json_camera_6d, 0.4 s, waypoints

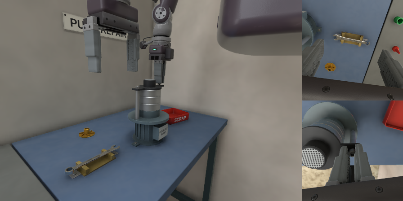R 31 -79 595, -4 97 23, 46 -19 87, 12. L -77 -75 338, -3 97 22, -60 17 -79, 94. Base. Camera 276, 3 -97 -23
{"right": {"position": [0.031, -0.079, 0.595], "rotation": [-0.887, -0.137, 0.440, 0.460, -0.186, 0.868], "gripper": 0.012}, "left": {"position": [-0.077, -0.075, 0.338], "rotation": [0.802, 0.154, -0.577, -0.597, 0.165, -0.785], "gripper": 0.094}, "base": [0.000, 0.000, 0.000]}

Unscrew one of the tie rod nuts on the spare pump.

{"right": {"position": [0.032, -0.079, 0.593], "rotation": [-0.545, -0.212, 0.812, 0.838, -0.094, 0.538], "gripper": 0.027}, "left": {"position": [-0.077, -0.074, 0.338], "rotation": [0.802, 0.159, -0.577, -0.597, 0.164, -0.785], "gripper": 0.094}, "base": [0.000, 0.000, 0.000]}
